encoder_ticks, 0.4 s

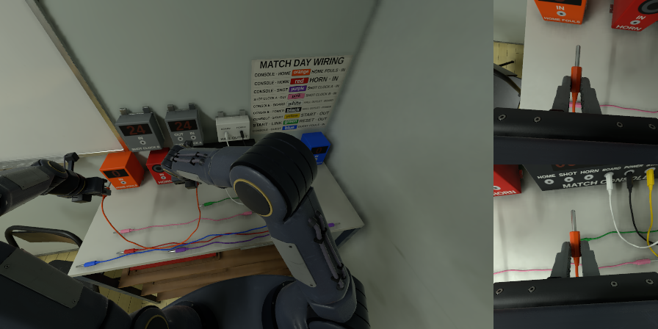R joints -58 49 -21 85 -23 46 57, 496 109 192, 42 -1 -91, -1 -100 1, 13. L joints 9 19 -24 95 7 36 -37, 502 443 185, 42 0 -91, 2 -100 0, 14. Torso joints 571. Base. Camera 51 -11 726, 68 -11 -72, -16 -99 0
1388,2610,1811,3011,1789,2567,2692,13,2145,2266,1771,3128,2123,2457,1624,14,571,0,0,2048

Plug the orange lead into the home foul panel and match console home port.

1454,2771,1835,2848,1806,2545,2675,0,2251,2418,1829,2997,2202,2436,1539,0,571,0,0,2048
